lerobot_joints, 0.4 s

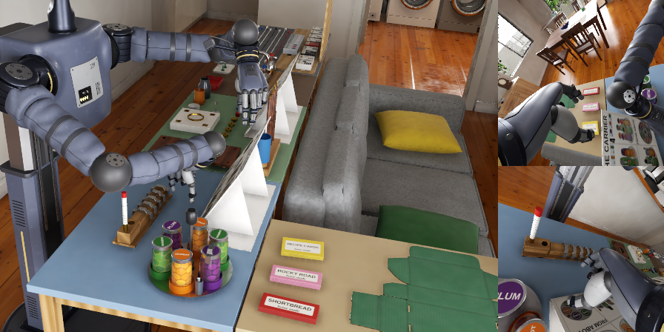R joints 66 12 -82 81 103 -88 -90, 401 32 145, 0 -1 -100, -92 40 0, 47, tips 15 5 124, 15 89 126, 6 44 74, -10 40 66, -21 39 60. L joints 85 35 -61 95 85 -79 4, 562 75 414, 0 0 -100, -58 82 0, 66, tips 15 -6 124, 24 -87 125, 6 -88 125, -10 -40 66, -21 -39 60. Torso joints 770. Base. Camera 1057 -1274 1034, -29 83 -48, 93 36 7
{"right_j1.pos": 65.6, "right_j2.pos": 12.0, "right_j3.pos": -82.5, "right_j4.pos": 81.2, "right_j5.pos": 103.0, "right_j6.pos": -88.3, "right_j7.pos": -89.7, "right_grip.pos": 49, "right_thumb_x.pos": 15.2, "right_thumb_y.pos": 4.8, "right_thumb_z.pos": 124.4, "right_index_x.pos": 14.7, "right_index_y.pos": 89.0, "right_index_z.pos": 125.6, "right_middle_x.pos": 6.4, "right_middle_y.pos": 43.9, "right_middle_z.pos": 73.8, "right_ring_x.pos": -9.7, "right_ring_y.pos": 40.0, "right_ring_z.pos": 66.0, "right_little_x.pos": -21.4, "right_little_y.pos": 39.1, "right_little_z.pos": 59.8, "left_j1.pos": 84.8, "left_j2.pos": 34.6, "left_j3.pos": -61.5, "left_j4.pos": 94.9, "left_j5.pos": 85.2, "left_j6.pos": -78.7, "left_j7.pos": 3.8, "left_grip.pos": 69, "left_thumb_x.pos": 14.9, "left_thumb_y.pos": -6.0, "left_thumb_z.pos": 124.4, "left_index_x.pos": 23.5, "left_index_y.pos": -86.9, "left_index_z.pos": 125.3, "left_middle_x.pos": 6.1, "left_middle_y.pos": -87.9, "left_middle_z.pos": 125.0, "left_ring_x.pos": -9.6, "left_ring_y.pos": -40.4, "left_ring_z.pos": 65.7, "left_little_x.pos": -20.9, "left_little_y.pos": -39.1, "left_little_z.pos": 59.9, "t1.pos": 769.6, "forward.pos": 0.0, "left.pos": 0.0, "turn_left.pos": 0.0}

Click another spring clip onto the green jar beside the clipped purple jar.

{"right_j1.pos": 59.9, "right_j2.pos": 7.9, "right_j3.pos": -91.9, "right_j4.pos": 91.0, "right_j5.pos": 97.0, "right_j6.pos": -89.3, "right_j7.pos": -97.1, "right_grip.pos": 49, "right_thumb_x.pos": 15.2, "right_thumb_y.pos": 4.9, "right_thumb_z.pos": 124.4, "right_index_x.pos": 14.7, "right_index_y.pos": 88.9, "right_index_z.pos": 125.7, "right_middle_x.pos": 6.5, "right_middle_y.pos": 44.1, "right_middle_z.pos": 73.6, "right_ring_x.pos": -9.8, "right_ring_y.pos": 40.3, "right_ring_z.pos": 65.3, "right_little_x.pos": -20.7, "right_little_y.pos": 39.0, "right_little_z.pos": 59.1, "left_j1.pos": 84.7, "left_j2.pos": 34.7, "left_j3.pos": -61.5, "left_j4.pos": 95.0, "left_j5.pos": 85.1, "left_j6.pos": -78.5, "left_j7.pos": 3.7, "left_grip.pos": 69, "left_thumb_x.pos": 15.0, "left_thumb_y.pos": -6.1, "left_thumb_z.pos": 124.4, "left_index_x.pos": 23.5, "left_index_y.pos": -87.1, "left_index_z.pos": 125.3, "left_middle_x.pos": 6.0, "left_middle_y.pos": -87.9, "left_middle_z.pos": 124.9, "left_ring_x.pos": -9.7, "left_ring_y.pos": -39.9, "left_ring_z.pos": 65.1, "left_little_x.pos": -20.6, "left_little_y.pos": -39.1, "left_little_z.pos": 60.1, "t1.pos": 771.1, "forward.pos": 0.0, "left.pos": 0.0, "turn_left.pos": 0.0}
